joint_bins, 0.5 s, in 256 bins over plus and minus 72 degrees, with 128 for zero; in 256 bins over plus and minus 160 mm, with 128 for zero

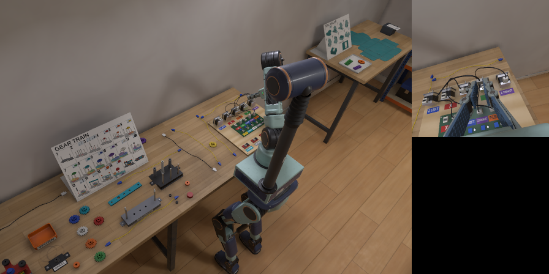R joints 29 43 -35 110 96 56 -130, 475 -381 150, 69 2 -72, 1 -100 -1, 16. Torso joints 393. Base. Camera -468 1003 1384, 48 -52 -71, -66 -75 9

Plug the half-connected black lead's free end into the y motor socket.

130 137 133 124 137 127 121 0 128 128 128 128
